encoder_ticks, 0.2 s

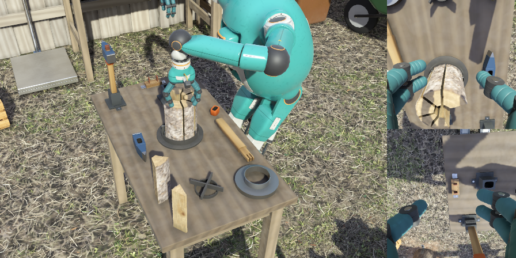R joints 101 93 -46 131 121 -102 -22, 326 -259 1076, 0 1 -100, 0 100 1, 63, tips 0 -40 146, 12 39 146, -12 39 146. L joints 102 82 -68 101 -78 95 34, 490 308 1000, -1 1 -100, 98 -17 -1, 63, tips 0 40 145, 12 -40 147, -12 -39 147. Torso joints 433. Base. Camera 944 1445 1879, -31 -71 -63, -91 40 -1
3197,3111,1523,3542,3426,884,1803,63,0,-40,146,12,39,146,-12,39,146,3207,2980,1270,3198,1161,3131,2431,63,0,40,145,12,-40,147,-12,-39,147,433,0,0,2048

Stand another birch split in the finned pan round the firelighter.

3197,3111,1523,3542,3426,883,1803,63,0,-41,146,12,40,146,-12,40,146,3200,2989,1260,3116,1148,3137,2604,63,0,41,145,12,-40,147,-12,-40,147,433,0,0,2048
